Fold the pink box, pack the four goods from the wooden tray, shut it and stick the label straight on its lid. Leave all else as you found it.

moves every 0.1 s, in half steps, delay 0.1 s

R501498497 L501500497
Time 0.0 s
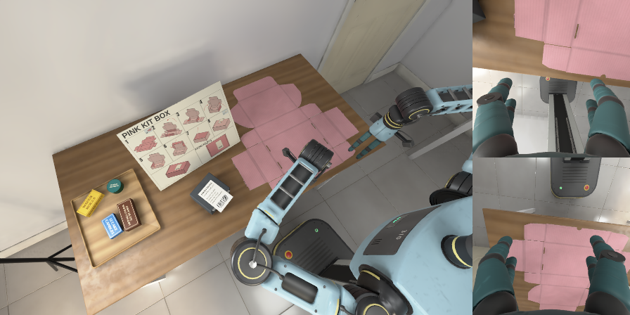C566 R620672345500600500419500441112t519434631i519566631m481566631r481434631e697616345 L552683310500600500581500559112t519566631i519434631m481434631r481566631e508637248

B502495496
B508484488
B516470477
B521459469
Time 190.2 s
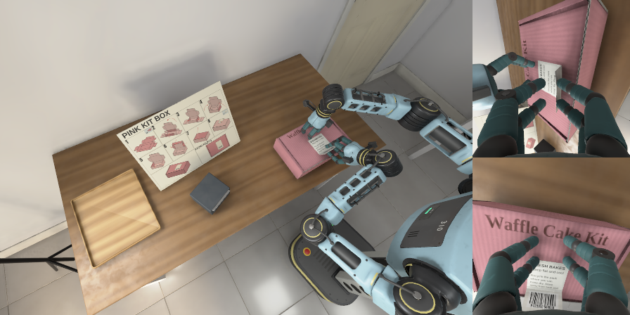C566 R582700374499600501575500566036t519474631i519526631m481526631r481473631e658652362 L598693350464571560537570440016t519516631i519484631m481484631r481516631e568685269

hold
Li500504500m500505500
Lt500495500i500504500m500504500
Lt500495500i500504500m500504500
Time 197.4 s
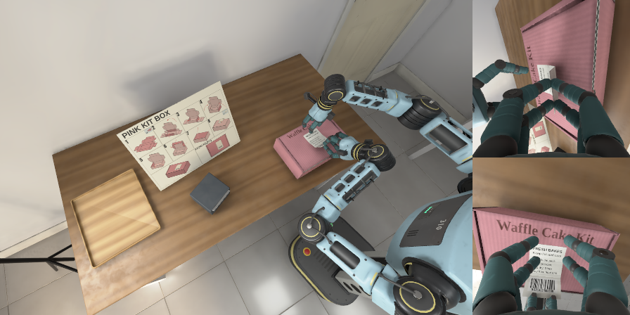C566 R582693377499600501575500566036t519474631i519526631m481526631r481474632e656649361 L595692355468571563525570433000t519506630i519493630m481498629r481511629e565683269

R523512465 L505524491i501505498m501503499r501496499
R518514473 L502516495i501505498m501503499r501496499
R513514480 Li501505498m501503499r501496499
R507510488 Lt499496499i501505498m501503499
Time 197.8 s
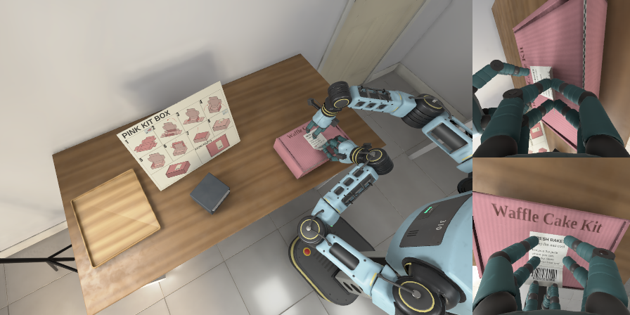C566 R585695372500600501575500566036t519474631i519526631m481526631r481474632e661651364 L596696354468571563525570433000t519506630i519493630m481498629r481511629e565685267

L500504500t499495498i501507497m501504498r501495498
R501502497 Li501508496m501505497r501494497
Lt500494497i501509495m501507496r501493496
Li501509496m501506497r501493497
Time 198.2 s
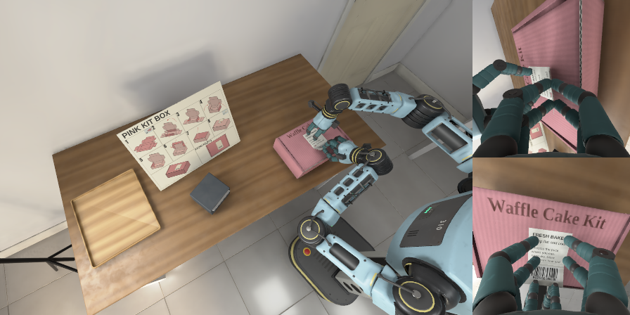C566 R586696371500600500575500566036t519474631i519526631m481526631r481474632e661652364 L596697354468571563525570433000t518505630i519494630m481498629r481511629e565685267

Li501509496m501506497r501493497
Lt500495498i501508497m501504498r501494498
Lt500496498i501506497m501503498r501495498
R499498498 Lt500497499i501505498m501502499r501497499
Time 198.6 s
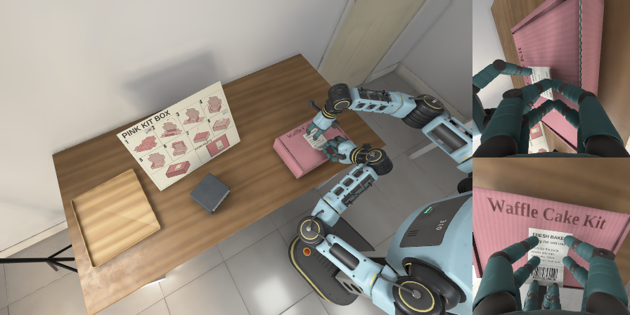C566 R586696371500600500575500566036t519474631i519526631m481526631r481474632e661652364 L596697354468571563525570433000t519505630i519494630m481498629r481511629e565685267

Li501505498m501502499r501497499
Lt500496498i501507497m501504498r501495498
Lt500495498i501508497m501505498r501494498
Lt500494497i501509496m501506497r501493497
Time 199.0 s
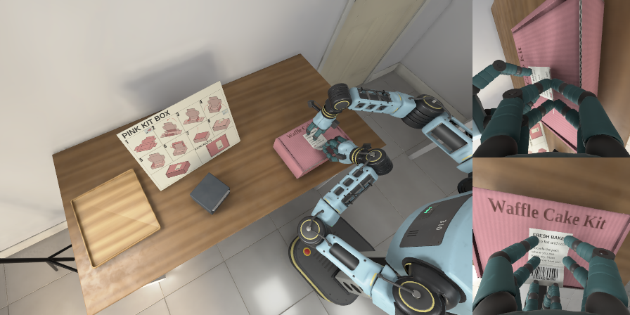C566 R585696371500600500575500566036t519474631i519526631m481526631r481474632e661652364 L596697354468571563525570433000t519505630i519494630m481498628r481511629e565685267

Lt500495498i501508497m501505498r501494498
Li501506497m501503498r501496498
R501504497 Li501508497m501505498r501494498
R503512492500498500500 Lt500494497i501509496m501506497r501493497
R505518491 Lt500496498i501505498m501502499r501497498
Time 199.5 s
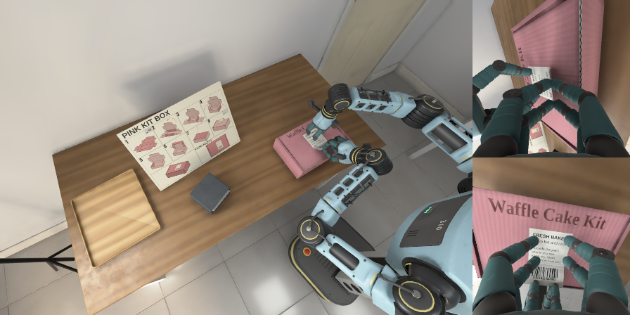C566 R585696371500600500575500566036t519474631i519526631m481526631r481474632e661652364 L596697354468571563525570433000t519505630i519494630m481498628r481511629e565685267

R505522491 Li501506497m501503498r501496498
R504520494 Lt500496499i501505498m501502499r501497499
R502518495 Li501505498
R503514496 Li501506497m501503499r501496498
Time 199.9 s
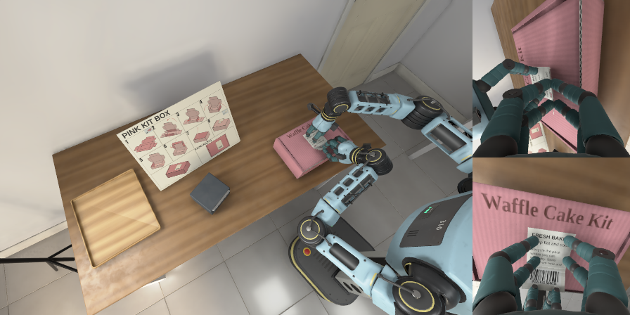C566 R586700370500600500575500567036t519474631i519526631m481526631r481474632e662653364 L596697354468571563525570433000t519505630i519494630m481498628r481511629e565685267

R501514497 Li501506498m501502499r501496498
hold
R501514497
hold
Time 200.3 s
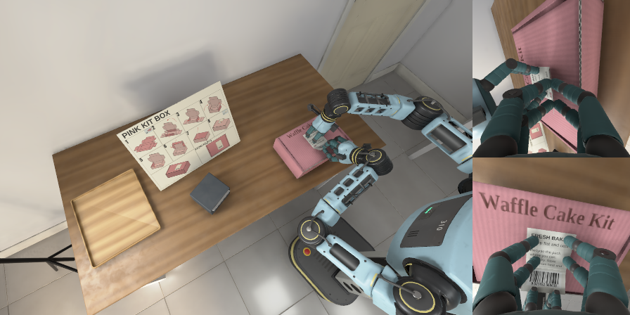C566 R586700370500600501575500567036t519474631i519526631m481526631r481474631e662654364 L596697354468571563525570433000t519505630i519493630m481497629r481511629e565685267

Rt500500501
Rm500499501
Rt500499501i500499501
Rr500499500 Lt500497498i500505498r500497499
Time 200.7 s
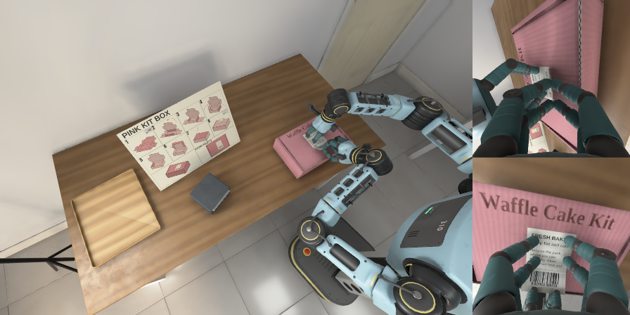C566 R586700370499600501575500567036t519475631i519527631m481527631r481474631e662654364 L596697353468571563525570433000t519505630i519493630m481497629r481511629e565685267

Rm500499500 Lt500499500i500502500m500501500r500499500
Lt500501500i500499500m500499500r500501500
Lt500503500i500497500m500497500r500503500
L498500501t500505500i500494500m500494500r500505500
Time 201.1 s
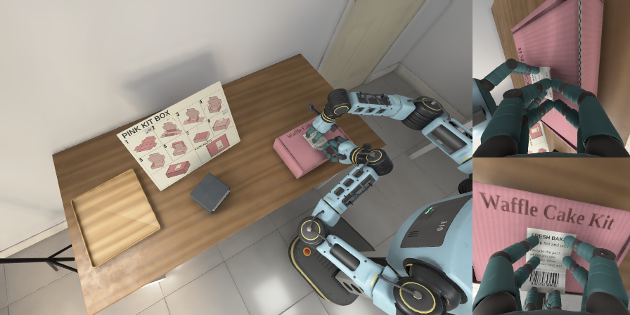C566 R586700370499600501575500567036t519474631i519526631m481526631r481474631e662654364 L596696353468571563525570433000t519506631i519493630m481497629r481512629e565685267

Lt500511500i500492500m500490501r500510501
Ri500499501 Lt500511501m500491502r500512502
Lt500510501i500496501m500493502r500512502
Rr500501500 Lt500507500m500495501r500510502
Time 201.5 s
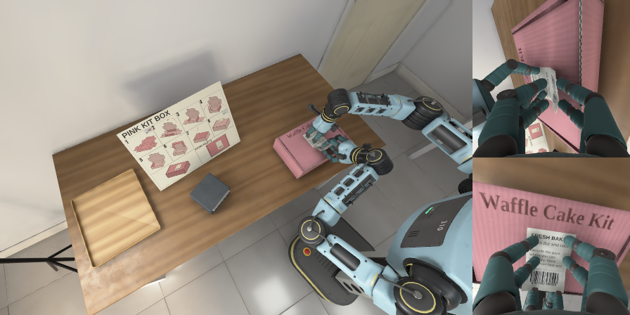C566 R586700370499600501575500567036t519474631i519526631m481526631r481473631e662654364 L596696354468571563525570433014t519516631i519486630m481488630r481521630e565685267

Lt500502500m500499500r500504501
Lt500494498i500506498m500506498r500493499
Lt500489498i500511496m500511497r500486497
R501514497496500497500 Lt500489497i500512495m500513496r500484496
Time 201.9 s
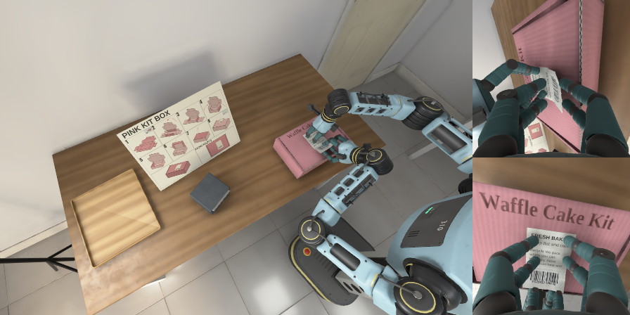C566 R586700370499600501575500567036t519474631i519526631m481526631r481474631e662654364 L596696354468571563525570433014t519517630i519487630m481488630r481523631e565685267

Lm500509496r500489497
Lt500505502i500491503m500490503r500500502
Li500489504r500503503
Lt500508503i500486504m500485504r500507504
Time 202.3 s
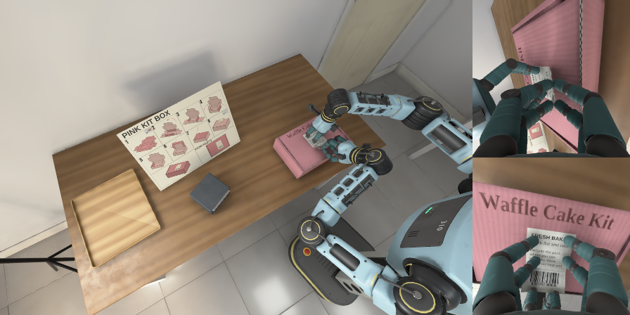C566 R586700370499600501575500567036t519474631i519526631m481526631r481474631e662654364 L596697354468571563525570433004t519512629i519492629m481493628r481513629e565685267

L501500497i500493502m500492502r500507503
Rt500498501 L504500494
Rt500498500 L506500490t500501500i500499500r500505502
L506498486r500503501
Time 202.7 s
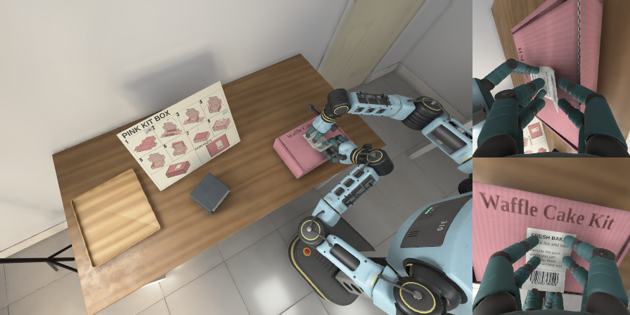C566 R586700370499600501575500567036t519474631i519526631m481526631r481474631e662654364 L597696353468571563525570433019t519517631i519482631m481482631r481519632e565685267

Ri500499500 L509496482r500501500
L512494479r500499499
Rm500501500 L511496481r500497498
Ri500499501 L511494481e498496501
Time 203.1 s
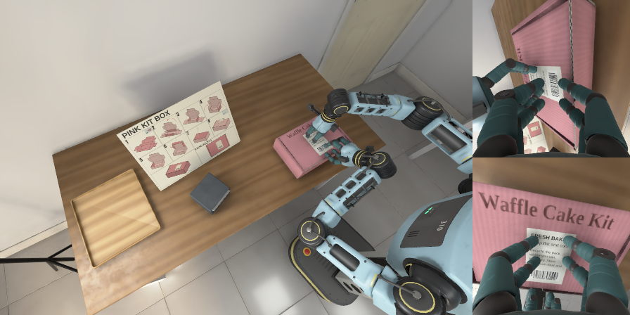C566 R586700370500600501575499566036t519474631i519526631m481526631r481474631e662654364 L598696350468571563525570433019t519518631i519482631m481482631r481520633e565686267

Rr500499500
Rt500499501 L505498491
hold
hold
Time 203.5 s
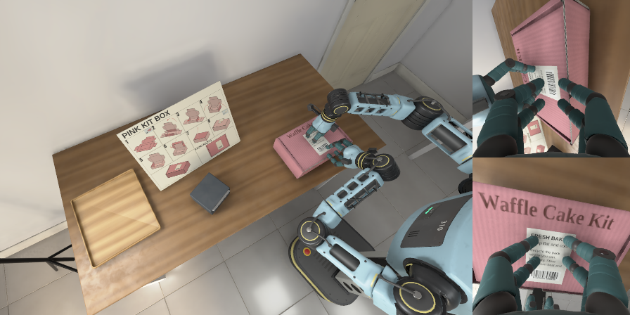C566 R586700370500600501575499566036t519474631i519526631m481526631r481474631e662654364 L599695348468571563525570433019t519518631i519482631m481482631r481518631e565686266

L500500500
hold
R501506497 L496490487t500511500i500489500m500489500r500511500
R501494497 L491472462t500520500i500480500m500480500r500520500
R501484493 L475452439
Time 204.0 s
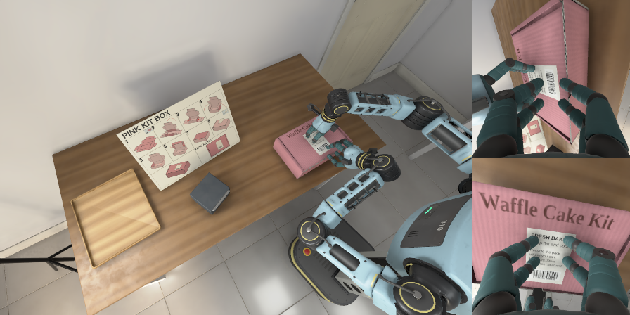C566 R586700370500600501575500567036t519474631i519526631m481526631r481474631e662654364 L599695347468571563525570433028t519523632i519478631m481478632r481522631e565686266

R503474488 L457434421
R510472475 L438424417
R521478461t500501500i500501500 L421420420
R528488453i500501499 L410422428e434462446
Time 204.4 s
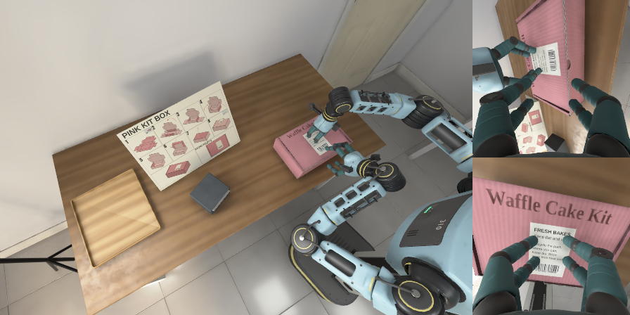C566 R587697367500600500575500567036t519473632i519525632m481526631r481474631e662653365 L592684336469571563525570433058t519537631i519463631m481463631r481537631e559685261

R535498448 L404424431e418436435
R532508451 L404424435e410414424
R524518462 L410426437e413400411
R515522475 L422434444e427404409
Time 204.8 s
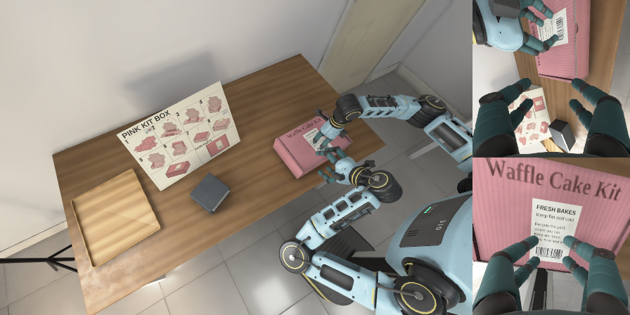C566 R592697360500600500575500567036t519474632i519526631m481526631r481474631e667654366 L576672325468571563525570433059t519538631i519463631m481463631r481538631e547677251

R509524487 L438448455e451418422
R504522494 L458464469e469444441
R503518496
R502512499 L492490493
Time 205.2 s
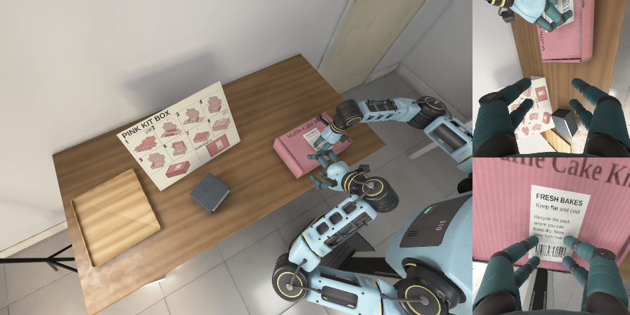C566 R593700357500600500575500567036t519474632i519526631m481526631r481474631e668656366 L566664318468571563525570433059t519538631i519463631m481463631r481538631e537663238

hold
R503504501t500499500
R503492501
R503470501i500500501
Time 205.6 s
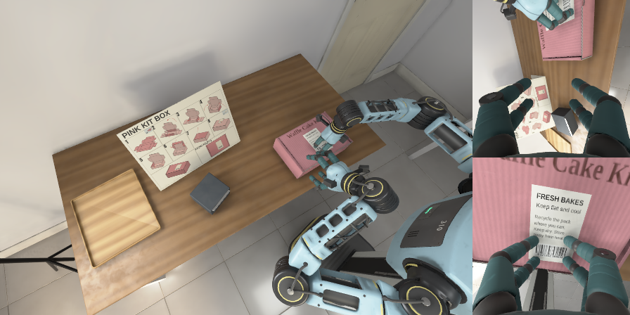C566 R593701357500600500575500567036t519474631i519526631m481526631r481474631e668656366 L566663318468571563525570433059t519538631i519463631m481463631r481538631e536662236

R504442500
R526422499e511464508
R562418499e547452519
R597428502e584448526
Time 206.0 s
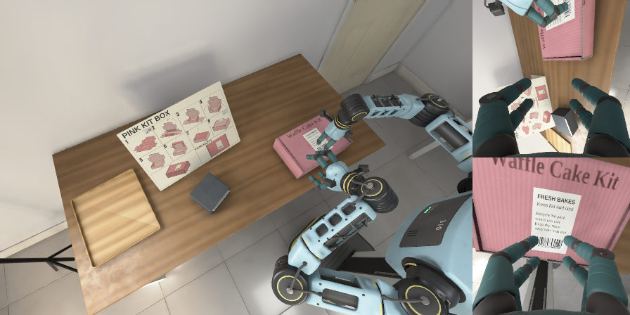C566 R595692358500600500575500567036t519474631i519526631m481526631r481474631e668653367 L566663318468571563525570433059t519538631i519463631m481463631r481538631e536662236

R624442504e614448525 Le500500500
R639456504e626460517
R646464503e637476507
R646468503e633488495
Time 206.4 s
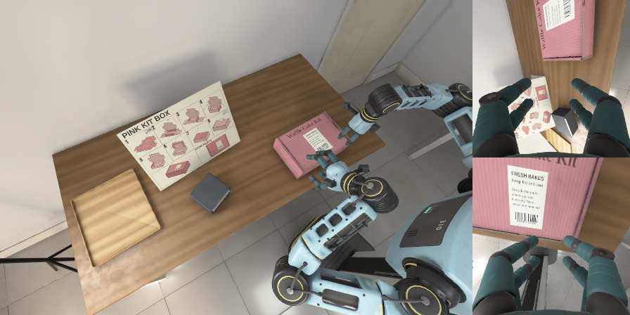C566 R614682358499600501575500567036t519474631i519526632m481526631r481474631e685645371 L566663318468571563525570433059t519538631i519463631m481463631r481538631e536662236

R639468504e631492486
R623472502e614490478
R598478501e592496478
R568486498e560498482
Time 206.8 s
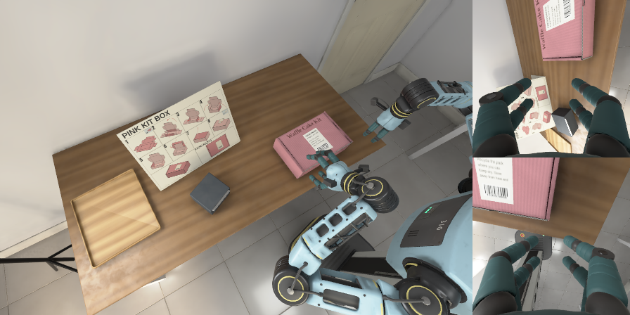C566 R636677359499600500575500567036t519474631i519526632m481526631r481474631e707643369 L566663318468571563525570433059t519538631i519463631m481463631r481538631e536661236

R538492500
hold
hold
hold
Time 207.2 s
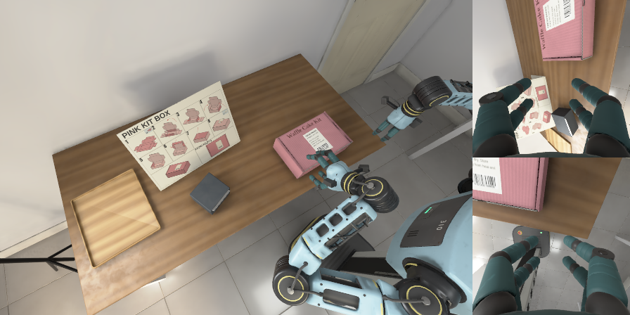C566 R642676359500600500575500567036t519474631i519526632m481526631r481474631e715643367 L566663318468571563525570433059t519538631i519463631m481463631r481538631e536662236

hold
hold
hold
hold
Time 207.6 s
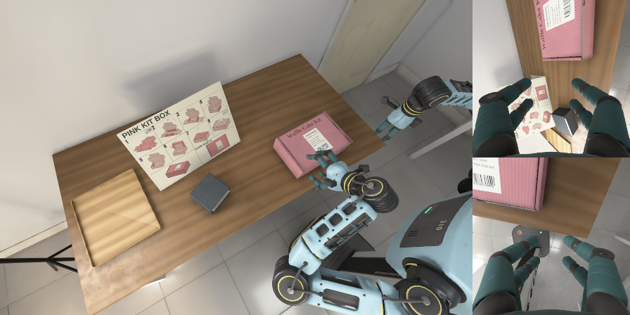C566 R642676359500600500575500567036t519474631i519526632m481526631r481474631e715643367 L566663318468571563525570433059t519538631i519463631m481463631r481538631e536662236

hold
hold
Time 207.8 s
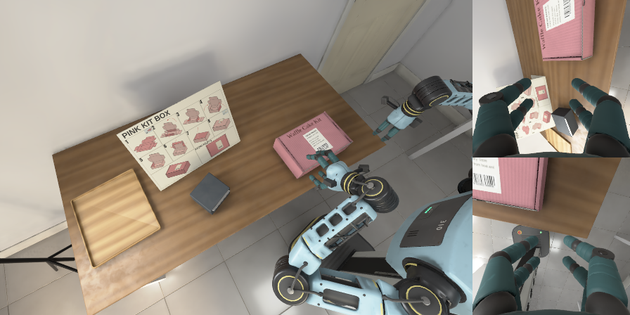C566 R642676359500600500575500567036t519474631i519526632m481526631r481474631e715643367 L566663318468571563525570433059t519538631i519463631m481463631r481538631e536662236

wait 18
R501498497
done
